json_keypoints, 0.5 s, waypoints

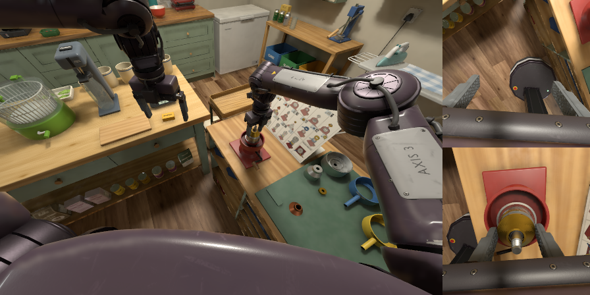R 621 -89 165, 0 0 -100, 57 -82 0, 57. L 462 223 373, 0 0 -100, 0 -100 0, 110. Base. Camera 130 10 691, 58 7 -81, 12 -99 0
{"right": {"points": [621.0, -89.5, 284.8, 598.8, -58.0, 164.8, 642.7, -121.0, 164.7]}, "left": {"points": [461.8, 222.9, 493.5, 461.5, 157.9, 373.5, 461.5, 287.9, 373.5]}, "base": [0.0, 0.0, 0.000]}

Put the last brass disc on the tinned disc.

{"right": {"points": [621.3, -89.9, 275.8, 595.0, -52.2, 155.8, 647.5, -127.6, 155.8]}, "left": {"points": [461.8, 223.0, 493.5, 461.6, 158.0, 373.5, 461.6, 288.0, 373.5]}}
